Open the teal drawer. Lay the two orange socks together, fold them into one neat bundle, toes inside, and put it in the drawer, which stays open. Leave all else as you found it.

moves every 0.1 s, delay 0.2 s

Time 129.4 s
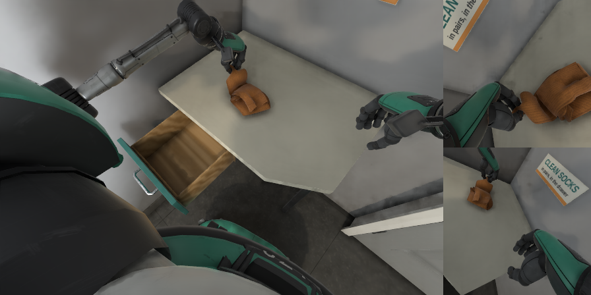C561 R572592303500600500500500600033t515523624i521571625m504571625r487572622l472573610e621532209 L501606379490599514417499444001t516458622i521442625m504442624r487445621l472443609e419568309

L500499499501500500500r500501500
L501497498503500502500
L502495496506499504500i500509497m501503499
L504492494510499507500
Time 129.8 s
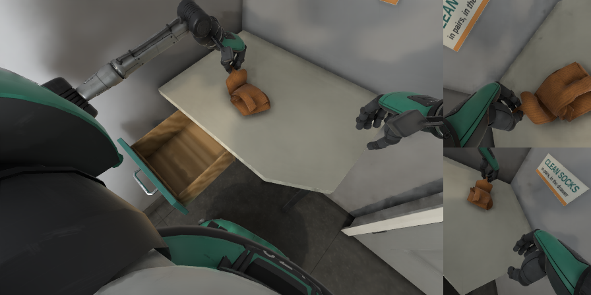C561 R572592303500600500499500600033t515523624i521571625m504571625r487572622l472573610e621532209 L501606379490598514417500444000t516458622i520442625m504443624r487447622l473445609e419568309

L505490491514499510500
L506489490516498511500t501489496m500503499
L507490488516498511500
L509492487515499511500
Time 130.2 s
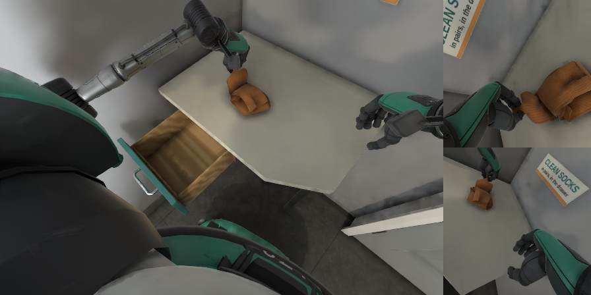C561 R572592303500600500499500600033t515523624i521571625m504571625r487572622l472573610e621532209 L502603377481595526418500443000t516458622i521443625m505444624r487447622l473445609e419568309

L510494486515499512500r500501500
L511496485515499512500l500501500
L512498484516499512500
L513500482516500511500
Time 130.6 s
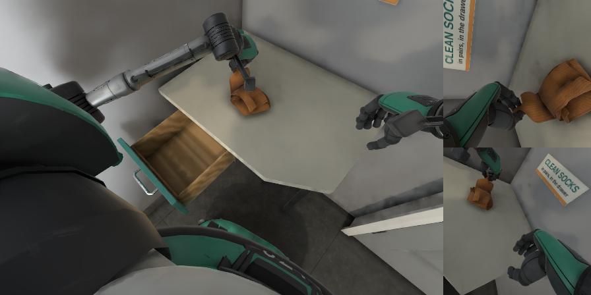C561 R572592303500600500500500600033t515523624i521571625m504571625r487572622l472573610e621532209 L504599373466582545420500440000t516458622i521442625m504444625r487447622l473445609e422570309

L514502481516500511500
L514505480515500512500
L514507480515500512500
L514510479513500511500
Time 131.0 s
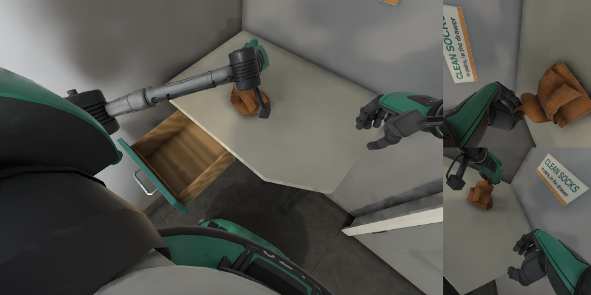C561 R572592303500600500499500600033t515523624i521571625m504571625r487572622l472573610e621532209 L509598366454564561420500440000t516458622i521442625m504444625r487448622l473446609e429575309

L515513479511500509500e520510497
L513513481509500506500
L510511485507500504500
L506508491503500503500
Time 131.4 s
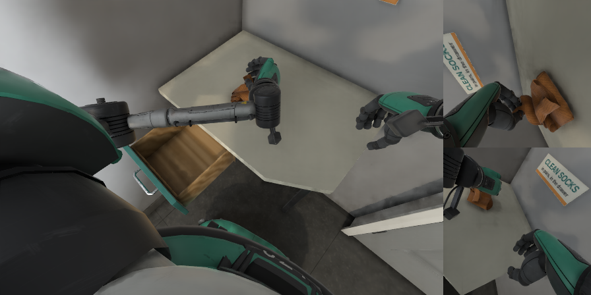C561 R572592303500600500500500600033t515523624i521571625m504571625r487572622l472573610e621532209 L515601358446545571420499440000t516458622i521442625m504444625r487448622l473446609e437580307

L503504496
hold
hold
L503500495
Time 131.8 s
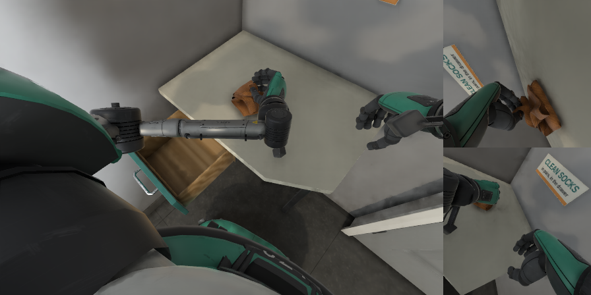C561 R572592303500600500500500600033t515523624i521571625m504571625r487572622l472573610e621532209 L518604355444538574420500440000t516458622i521442625m504444625r487448622l473446609e441582306

L506501491
L506501492t500493498i499507498m500502499r500498500l500498500
Lt500502500i500501499m500498500r500494500l500494500
Lt499509502i500496500m500495501r500491500l500492500
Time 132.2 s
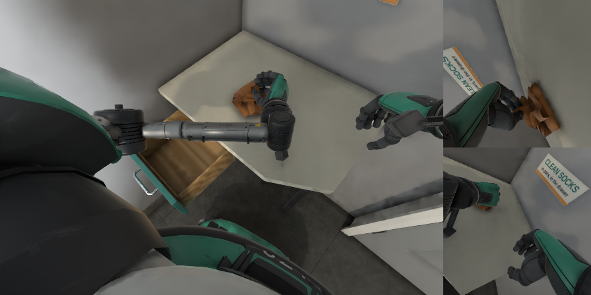C561 R572592303500600500499500600033t515523624i521571625m504571625r487572622l472573610e621532209 L519605352444538574420500440000t516458622i521442625m504444625r487448622l473446609e442583306

Lt499510502m500495501r500492500
Lt500508501i500496500l500495500
Lt500503500m500499500
hold
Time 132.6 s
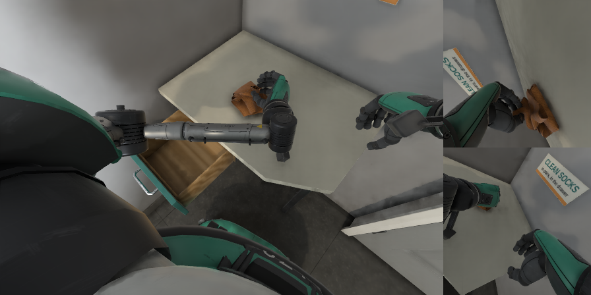C561 R572592303500600500499500600033t515523624i521571625m504571625r487572622l472573610e621532209 L520605352444538574420499440011t515465624i521440625m504439625r487440621l473439609e443583305

L501500498t500501500i500498500m500498499r500498500l500498500
L504499494m500498500
L508498489t500503500i500497500m500497500r500497500l500497500
L511495486500500499500t500503500m500497500r500497500l500497500
L512493484499500498500t500504500i500497500m500497500r500497500l500497500
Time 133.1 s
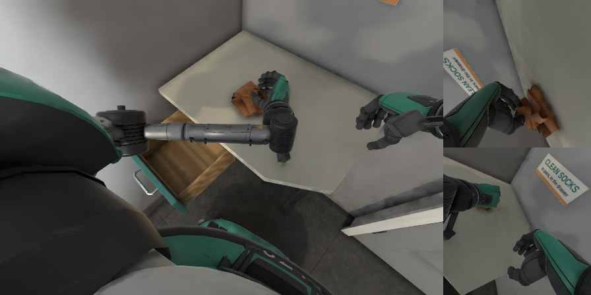C561 R572592303500600500500500600033t515523624i521571625m504571625r487572622l472573610e621532209 L520605351444538574420500440017t515469624i521437625m504437625r487436621l473435609e444583305

L513491483497500497500t500505500i500496500m500496500r500496500l500495500
L513490484495500497500
L509492490
L503496496m500499500
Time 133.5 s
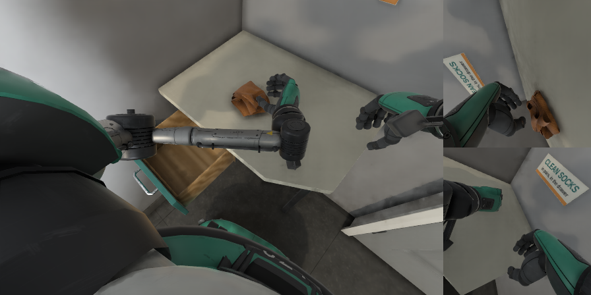C561 R572592303500600500500500600033t515523624i521571625m504571625r487572622l472573610e621532209 L525602345445540573420500440025t515473624i521433625m504433625r487432621l473431609e448585304

L500499499
hold
hold
L499497500497503500500t500503500i500497500m500497500r500497500l500497500
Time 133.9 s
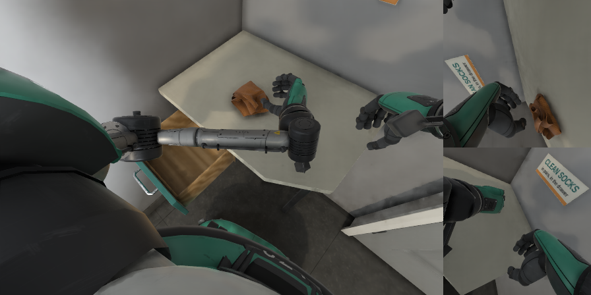C561 R572592303500600500499500600033t515523624i521571625m504571625r487572622l472573610e621532209 L527601342446543572420500440030t515475624i521431625m504431625r487431621l473428609e451586303

L497495501494507501500i500496500r500496500
L495492503491511501500t500507500i500493500m500493500r500493500l500493500
L493491504489513502500t500503500i500497500m500497500r500497500l500497500
L493489504488514502500t500507500i500494500m500493500r500494500l500494500e476486511
L493489503487514502500t500503500i500498500m500498500r500498500l500498500
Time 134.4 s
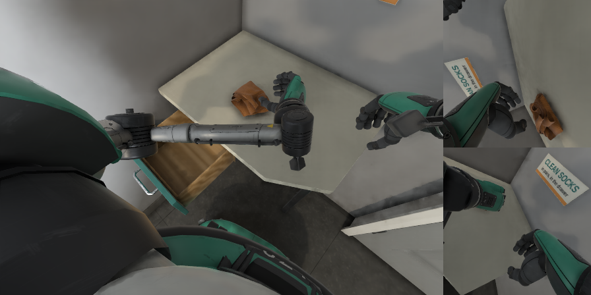C561 R572592303500600500499500600033t515523624i521571625m504571625r487572622l472573610e621532209 L527599343451548573415495447037t515479624i521427625m504427625r487426622l473424610e446584304

L493490504487514502500t500507500i500493500m500493500r500493500l500494500
L492493505487514502500t500502500i500498500m500498500r500498500l500498500
L492494506488514502500t500507500i500493500m500493500r500493500l500493500
L493496506488514501500t500502500i500498500m500499500r500498500l500498500
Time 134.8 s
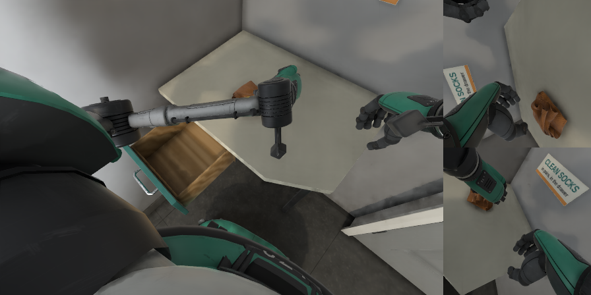C561 R572592303500600500499500600033t515523624i521571625m504571625r487572622l472573610e621532209 L524595344464560572407484467049t515485624i521421625m504421625r487421622l472419610e437579308

L494497505488514501500t501507500i500494500m500494500r500494500l500495499
L495498504487514502500t501502500i500499500m500499500r500499500l500499499
L495499504487514502500t500507500i500494500m500493500r500494500l500494498
L495499505487514502500t500502500i500498500m500498500r500498500l500498500
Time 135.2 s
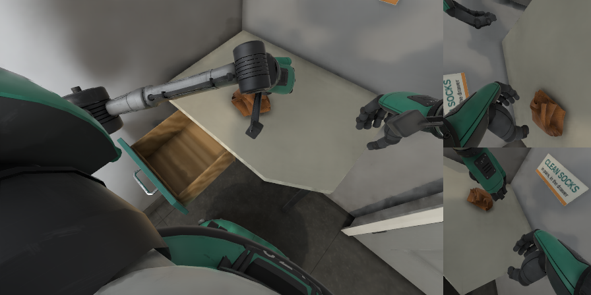C561 R572592303500600500499500600033t515523624i521571625m504571625r487572622l472573610e621532209 L522594346477570567403478489059t515490624i521416625m504416625r487415622l472413610e429573310

L495500505488514502500t500506500i500493500m500494500r500493500l500495499
L495500505488514502500t500502500i500498500m500498500r500498500l501500500
L496501505487514502500t500507500i500494500m500493500r500494500l500495498
L495500507487514502500t500502500i500499500m500498500r500498500l500498499
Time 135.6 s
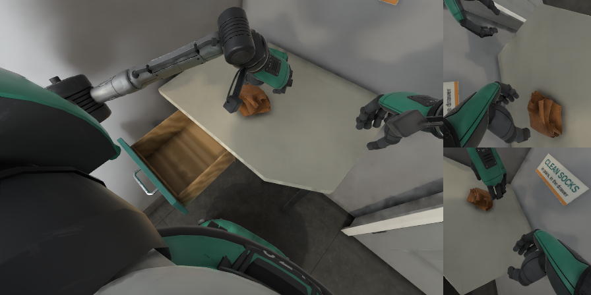C561 R572592303500600500500500600033t515523624i521571625m504571625r487572622l472573610e621532209 L521594348487581557404475513070t515495624i521411625m504411625r487410622l472408608e425568312

L495501506487514502500t500506500i500494500m500494500r500493500l499494498
L495501506488514502500t500502500i500497500m500498500r500498500l500498499
L496502506488514501500t500506500i500494500m500494500r500495500l500496498
L496502507488514502500t500502500i500498500m500498500r500498500l500498499
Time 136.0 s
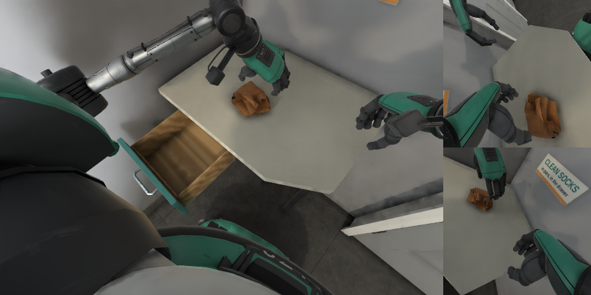C561 R572592303500600500500500600033t515523624i521571625m504571625r487572622l472573610e621532209 L519595349494590544410476536081t515501624i521406625m504405625r487405622l472404607e425565314

L496502507488514502500t500504500i500496500m500495500r500495500l500495497
L496502507488515502500m500497500
L496503506488514502500t500504500i500497500m500496500r500496500l499495497
L496503506488514502500i500498500
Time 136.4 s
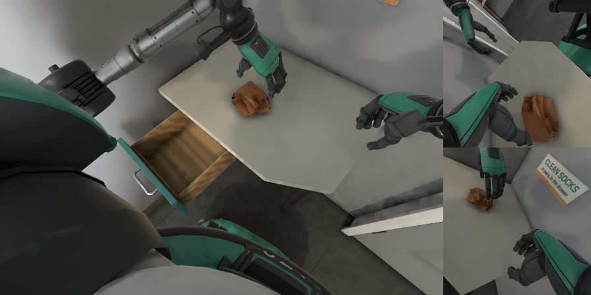C561 R572592303500600500500500600033t515523624i521571625m504571625r487572622l472573610e621532209 L518596351500596529420482557091t515506624i521400625m504400625r487400622l473402606e429564316

L496502506488514503500t500503499i500498499m500497500r501497500l499494497
L496502507488514503500
L497502506490512502500t500502499i500496499m500497500r500498500
L498502504492509501500
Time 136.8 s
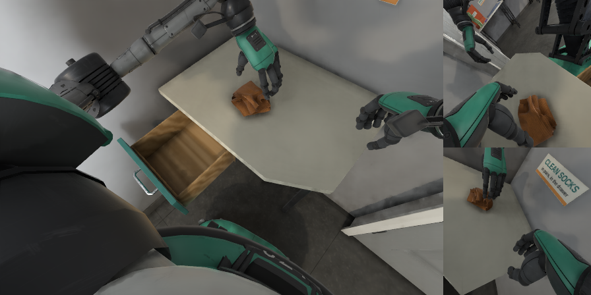C561 R572592303500600500500500600033t515523624i521571625m504571625r487572622l472573610e621532209 L516598353501599512434492574096t515510624i521398625m504396626r487395622l472400605e437563319

L499500502496505501500
hold
hold
L500500500500500500500
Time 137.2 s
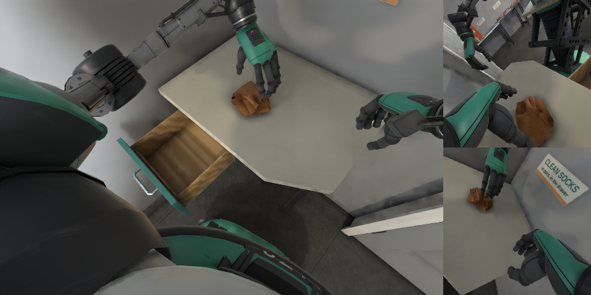C561 R572592303500600500499500600033t515523624i521571625m504571625r487572622l472573610e621532209 L515598354500600500444500583096t515512623i521396625m504394626r487393622l472396602e445562321

hold
hold
hold
hold
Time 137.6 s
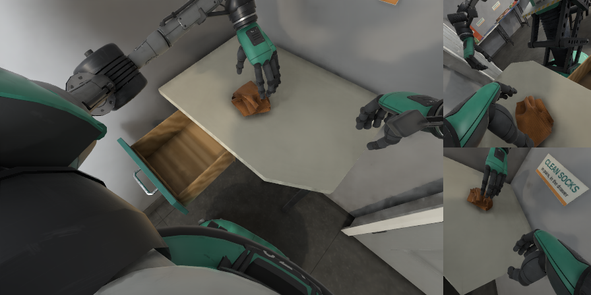C561 R572592303500600500499500600033t515523624i521571625m504571625r487572622l472573610e621532209 L515598355500600500445500583096t515512623i521395625m504393626r487393622l472396602e445562322

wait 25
Lt500501500i500498499
Lt501506498i500492497m500497498r500499499
Lt499513494i500488494m500489494r500493496l500496498
Lt499518489i500480487m500482488r500486492l499491493
Lt499517487i500481485m500482486r501484489l498483486
Lt499511491i500487489r500485488l497482484
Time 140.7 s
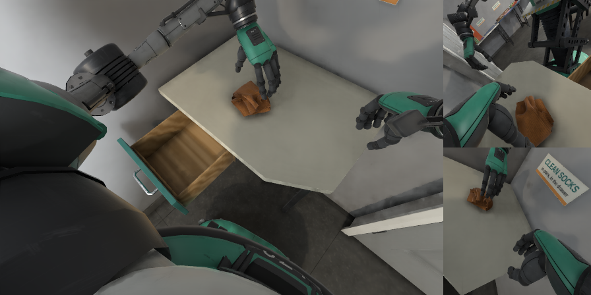C561 R572592303500600500500500600033t515523624i521571625m504571625r487572622l472573610e621532209 L515598355500600500445500583096t515521619i521388621m504386621r487389619l472394601e445562322

Lt501505494i500493493m500493494
Lt501502497r500493494l499494493
hold
L499506500t500496504i500505504m500505504r500504504l501503504
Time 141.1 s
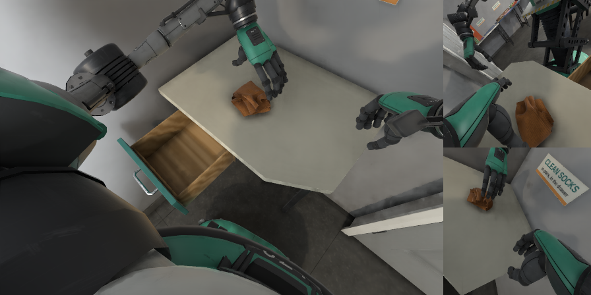C561 R572592303500600500499500600033t515523624i521571625m504571625r487572622l472573610e621532209 L515598355500600500445500583096t514535608i521371608m504371609r487372607l469377586e445562322

L499521500500502500500r500505504
L499533500500503500500t500496504i500505504m500505504r500505504l502504505
L499535500t500497503i500504504m500505504r500505504l502504504
L499531500500501500500t500497502i500504503l501503503
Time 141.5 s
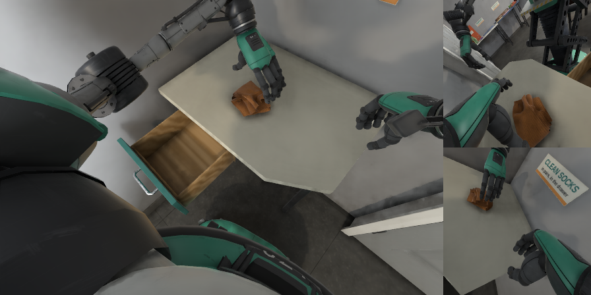C561 R572592303500600500500500600033t515523624i521571625m504571625r487572622l472573610e621532209 L515604355500600500446500584096t515533610i521375611m504374612r488374608l470378588e445563321

L500528500t500497502
L500522500m501500500
L500512500t500495502i500504502m500502500
Lt500499500i500500501m500500501
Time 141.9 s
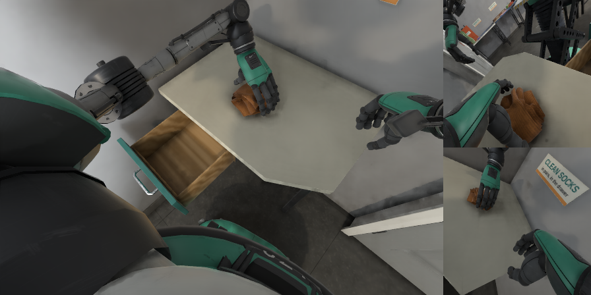C561 R572592303500600500499500600033t515523624i521571625m504571625r487572622l472573610e621532209 L515616355500600499447501585096t515529613i521379614m504378615r488378612l471382591e447566319

Lt501495502i500502501m500502501
Lt501501500i500499500m500499501r500502501
L499500500t501497502i500504503m500504503r500505504l500504503
Lt500497503
Li500505503m500506503r500505503l500503503
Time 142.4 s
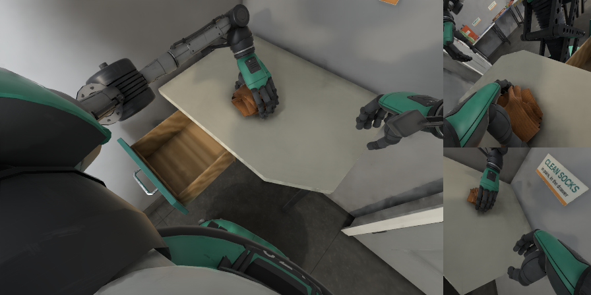C561 R572592303500600500499500600033t515523624i521571625m504571625r487572622l472573610e621532209 L515618355500600500447500585096t514524615i521381616m504380616r488378612l471382591e448567319

Li500504503m500505503r500504502l500502503
Li500503502r500503502l500503503
Lt500498501l501504503
Lt500493502i500505502m500502500r500505503l500506504
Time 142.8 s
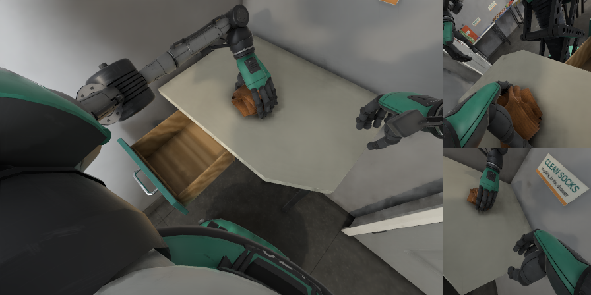C561 R572592303500600500499500600033t515523624i521571625m504571625r487572622l472573610e621532209 L514618355500600500447500585096t515521618i521386619m504385620r488385616l471386595e448567319

Lt500501499i501500500m500500501r500501501l500501501
Lt501500500i500499500r500499499l500497498
Lt500498502i500503502m500503502r500504502l500502501
Li500505503m500505503
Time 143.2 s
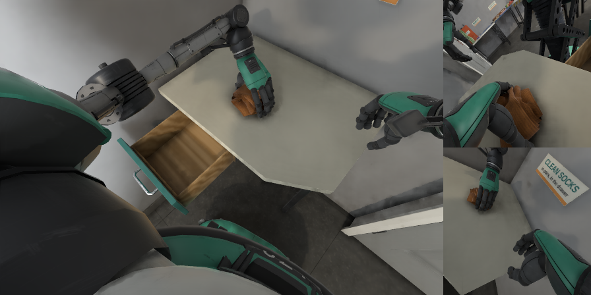C561 R572592303500600500500500600033t515523624i521571625m504571625r487572622l472573610e621532209 L514618355500600500447500585096t515517620i521390621m504388621r488388619l472394601e448567319

Lt500495503i500506503m500506503
Lt500495502i500504502m500507502r500504501
Lt500495502m500504501r500505501l500502502
Lt500479504i500510503m500508501r500505500l500503502
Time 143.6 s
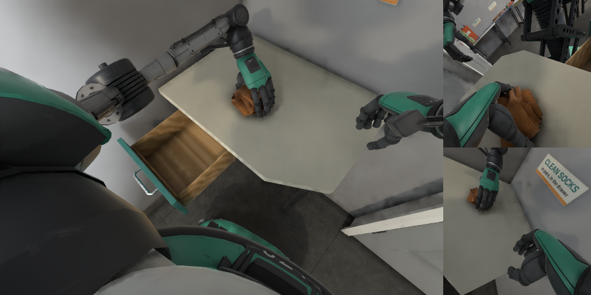C561 R572592303500600500500500600033t515523624i521571625m504571625r487572622l472573610e621532209 L515618355500600499447501585096t515516622i521393623m504388624r488392621l472396602e448567319

Lt501464504i499518504m500512502
Lt502455502i499524504m500517502r500503500l500502501
Lt502459499i499521501m500514501r500507500l500505502
Lt502469496i500514499m500510500r500507500l500505502
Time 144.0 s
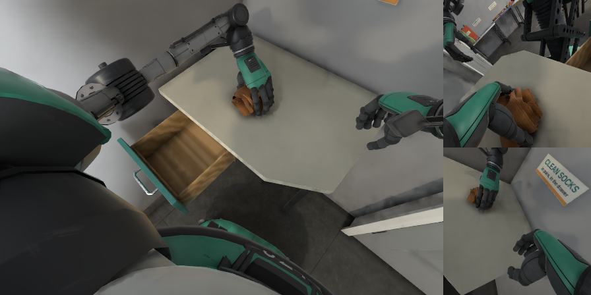C561 R572592303500600500500500600033t515523624i521571625m504571625r487572622l472573610e621532209 L515617355500600500447500585087t514502625i521403627m504396625r488398621l472399604e448567319

Li500505499m500506500r500506500
Lt501493497i500503499m500504500r500505500l499501500
Lt499511500i501499499m500505500r500509501l499504501
Lt499521500i501497498m500507499r500512500l499505501
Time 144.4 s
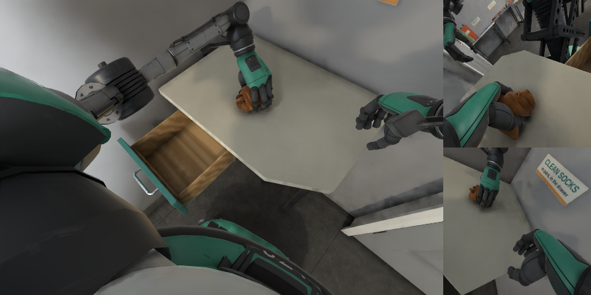C561 R572592303500600500500500600033t515523624i521571625m504571625r487572622l472573610e621532209 L515617355500600500447500585032t516464624i520423627m504411626r488405621l473408608e448567319

Lt499520500r500510500l500508500
Lt499519500i501496499l500506500
L499504500t499516500l500503499
Lt499513501i500497500l499497499
